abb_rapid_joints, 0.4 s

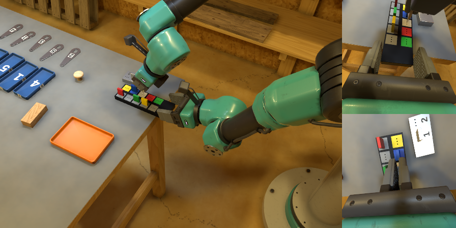R joints -13 62 61 123 -48 72, 813 -51 884, 47 -25 -85, -47 -88 0, 5. L joints -1 58 102 156 44 -11, 729 11 849, 83 -44 -34, -47 -88 0, 60. Camera 711 621 1545, 1 -64 -77, -100 -1 0
T_ROB_R: MoveAbsJ [-13.1,62.4,61.0,123.5,-47.8,72.3], vmax, fine, tool0;
T_ROB_R: g_MoveTo 5.0;
T_ROB_L: MoveAbsJ [-1.1,57.8,102.5,155.7,43.6,-11.1], vmax, fine, tool0;
T_ROB_L: g_MoveTo 59.8;

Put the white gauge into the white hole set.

T_ROB_R: MoveAbsJ [-13.0,62.7,61.1,123.1,-47.5,72.7], vmax, fine, tool0;
T_ROB_R: g_MoveTo 0.3;
T_ROB_L: MoveAbsJ [-1.1,57.7,102.5,155.8,43.5,-11.1], vmax, fine, tool0;
T_ROB_L: g_MoveTo 48.0;
